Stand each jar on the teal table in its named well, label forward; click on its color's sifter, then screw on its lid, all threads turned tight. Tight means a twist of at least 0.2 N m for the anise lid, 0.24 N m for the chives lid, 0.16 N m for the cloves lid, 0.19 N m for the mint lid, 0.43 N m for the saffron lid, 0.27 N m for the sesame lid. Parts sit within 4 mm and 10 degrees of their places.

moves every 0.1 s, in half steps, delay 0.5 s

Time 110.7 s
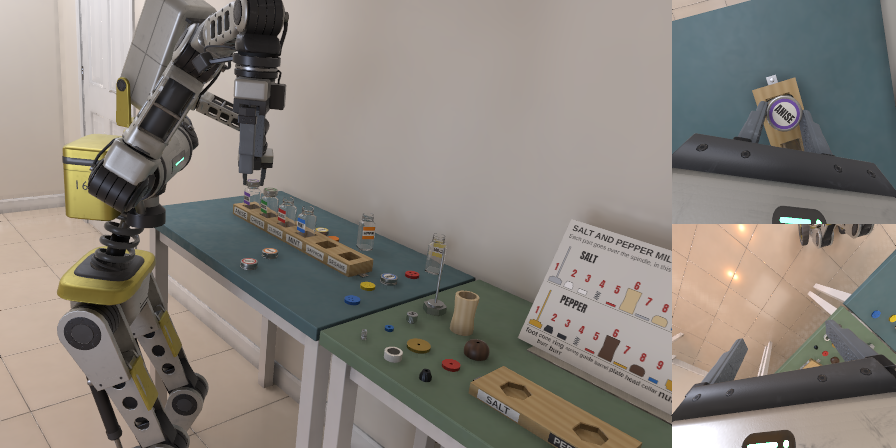C518 R471551478500600500500500600110e438515539 L443629737498593537600500506045e376553709

L500498500500496500500
L497500501493478501500
L500502500486458502500
L500502500478442500500
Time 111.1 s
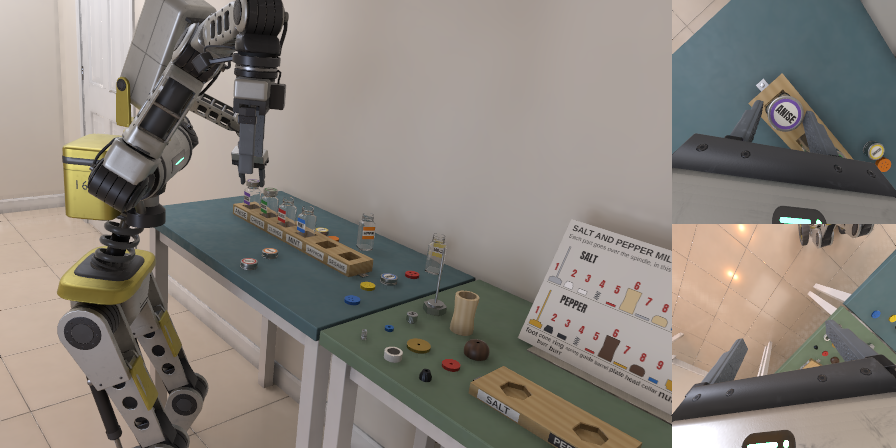C518 R471551478500600500500500600110e438515539 L443630737509593536597500476057e372551706

L500502500474432498500
L498502499473426495500
L501502498473426491500e511520510
L501502498475426487500
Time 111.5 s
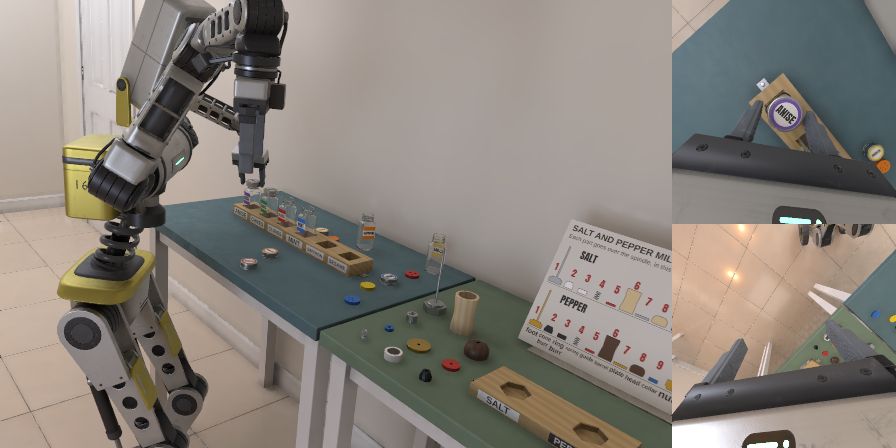C518 R471551478500600500500500600110e438515539 L443630737505594533599500487057e375553708

L501502498480426486500
L500502500489426490500
L500500500497428496500
L500500500500436500500e503496499
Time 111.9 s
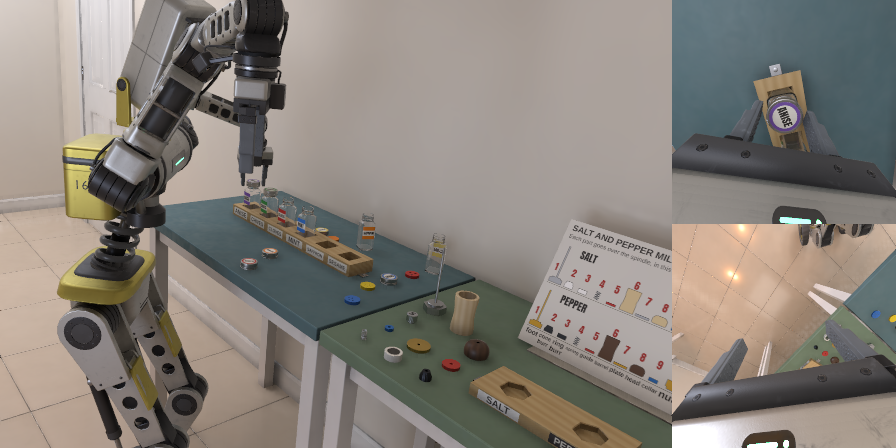C518 R471551478500600500500500600110e438515539 L443630737495599513592500539057e379556711

L500500500500450500477
L499500502500472500500
hold
hold
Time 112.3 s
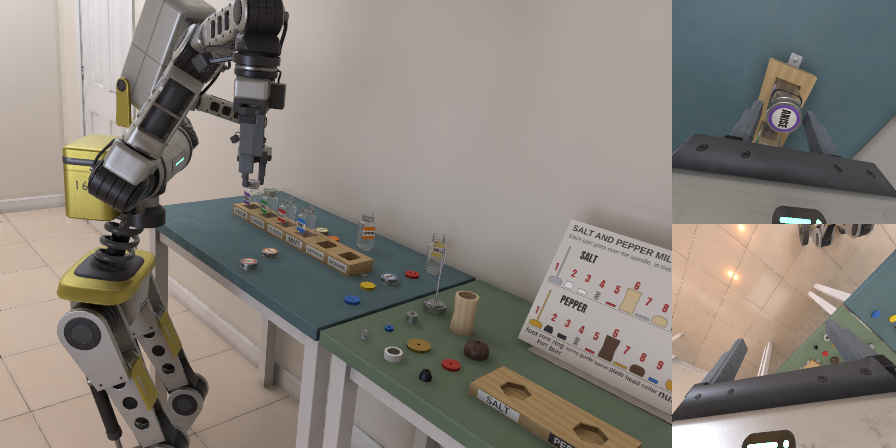C518 R471551478500600500500500600110e438515539 L443631736500600499556500583057e378556711

L500500500500504500490
L500500500500528500490
L500502500502558501500
L500502500502582501500
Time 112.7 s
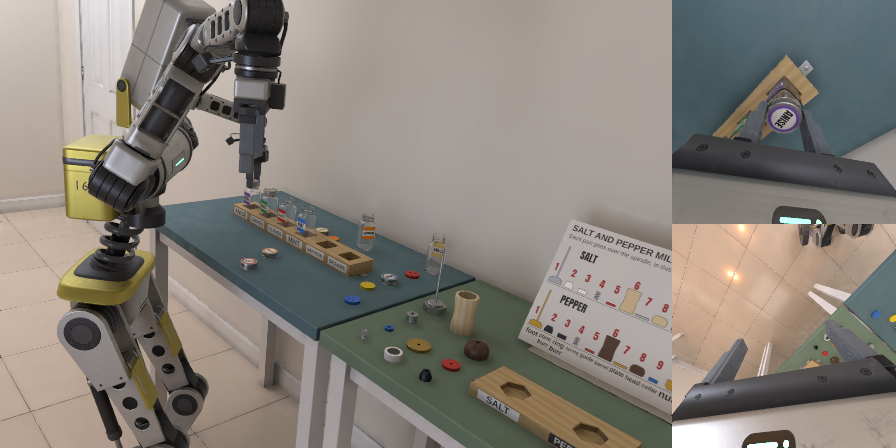C518 R471551478500600500500500600110e438515539 L443631736500600500528500596045e379555710

L500502500500598500500e496516504
L497502501500604500500
L498502499500604500500
L498502499502606501500
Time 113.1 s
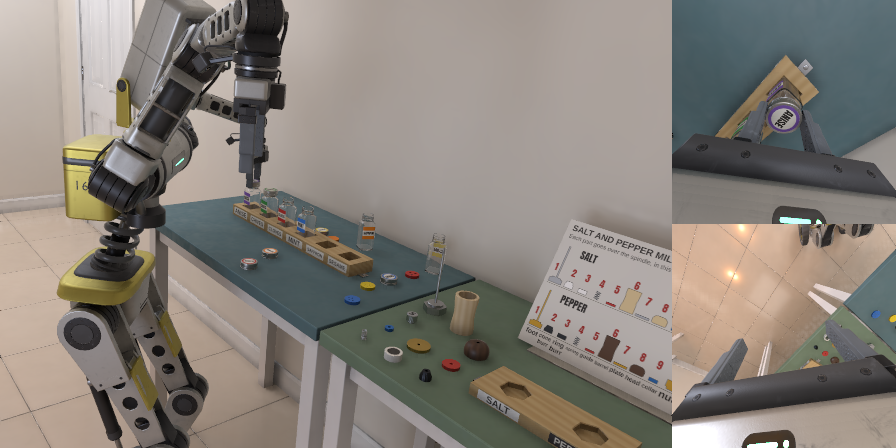C518 R471551478500600500500500600110e438515539 L443631736500600500542500591045e379556711

L498504499502606501500e496514503
L498504499500604500500
L498504499500604500500
L498504499500606500500
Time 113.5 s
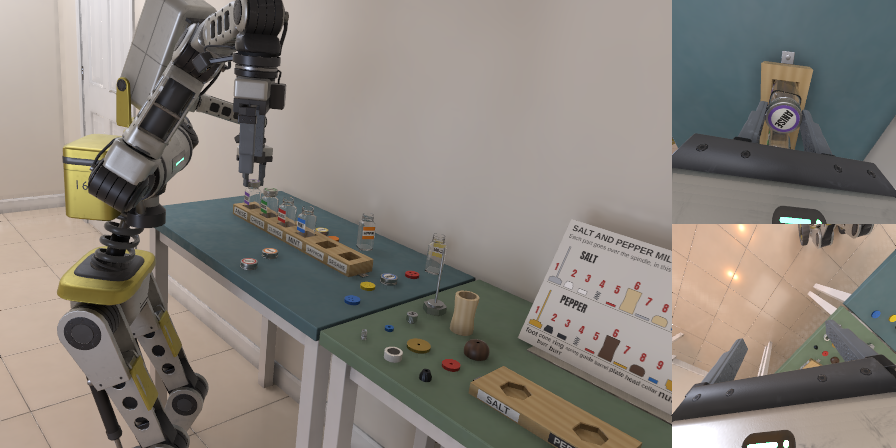C518 R471551478500600500500500600110e438515539 L443631737500600500592500538045e378558711

L498504499500606500500
L497504501500606500500e495514502
L497504501499606502500
L497504501499604502500
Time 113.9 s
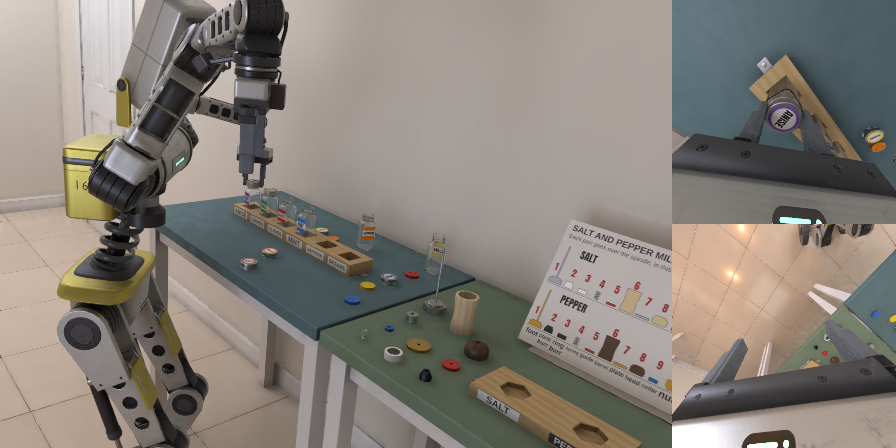C518 R471551478500600500500500600110e438515539 L443631737500600500592500460045e377561712

L496504500500604500500
L496504500500606500500
L497504501499606502500e499510502
L497504501499604502500
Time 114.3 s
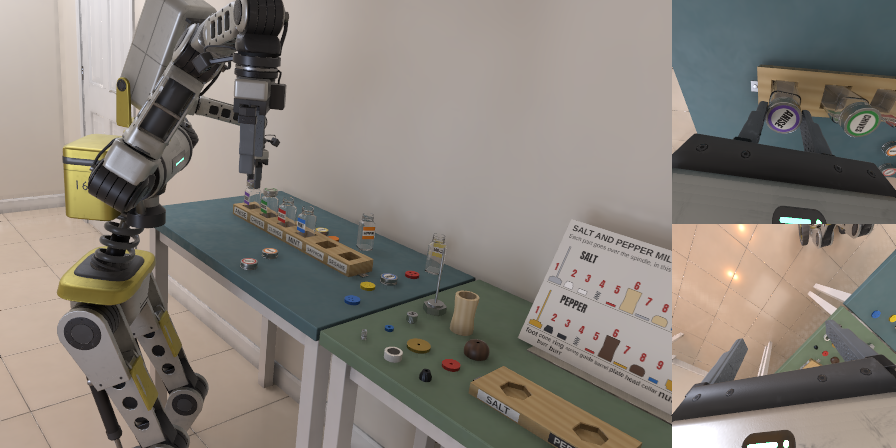C518 R471551478500600500500500600110e438515539 L443631736500600500535500406045e377563712

L497504501499604502500
L497504501501606503500e499508502
L497504501502606501500
L497504501499604502500
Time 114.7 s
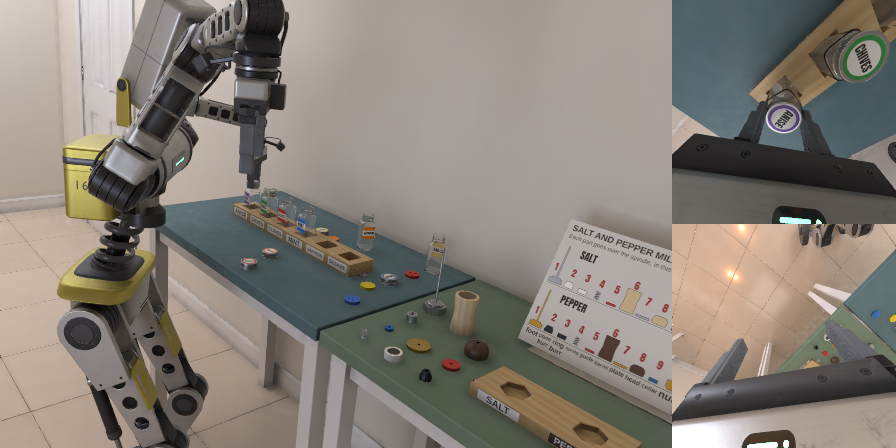C518 R471551478500600500500500600110e438515539 L443631736501600500456501410045e376564712

L497504501501604503500
L497504501502606501500e497510501
L497504501500602500500
L497502501499590502500
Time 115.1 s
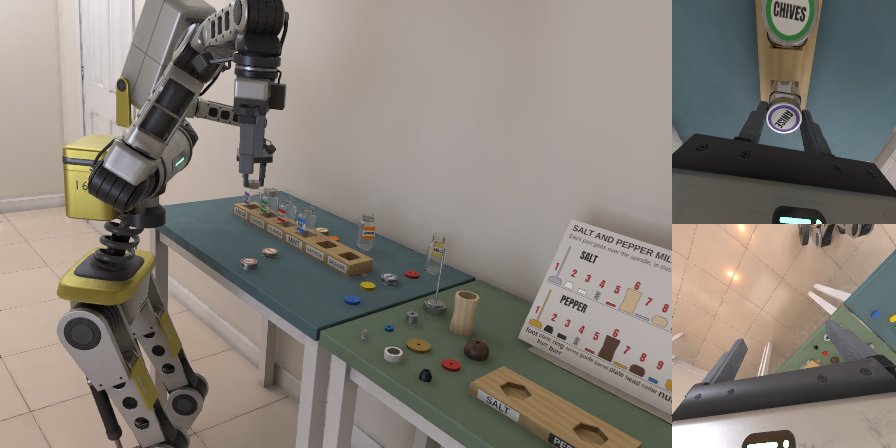C518 R471551478500600500500500600110e438515539 L443631736501600500405501469045e376565712

L497502501499574502500
L497502501502554501490
L497502501502532501490
L497502501500518500490
